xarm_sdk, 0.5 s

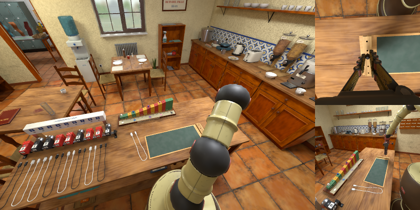R 220 -565 100, 0 0 -100, 39 92 0, 14. Base. Camera 39 133 947, 58 -44 -68, -61 -79 0
arm.set_servo_cartesian([220.5, -564.6, 100.5, -179.8, 0.0, 157.1])
arm.set_gripper_position(88)
base.move(0.0, 0.0, 0.0)

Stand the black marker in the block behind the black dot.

arm.set_servo_cartesian([322.2, -560.2, 185.5, -180.0, -0.2, 157.1])
arm.set_gripper_position(0)
base.move(0.1, 0.1, 0.0)
